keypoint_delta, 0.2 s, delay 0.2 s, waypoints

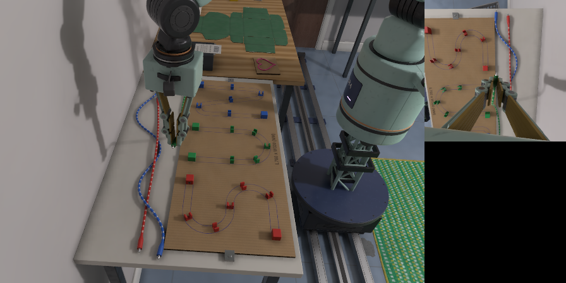R -74 603 640, -2 100 -1, -98 -2 20, 11. Camera 757, 3 70 72, 100 -4 0

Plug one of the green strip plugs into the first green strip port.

R561482589494499503516500501
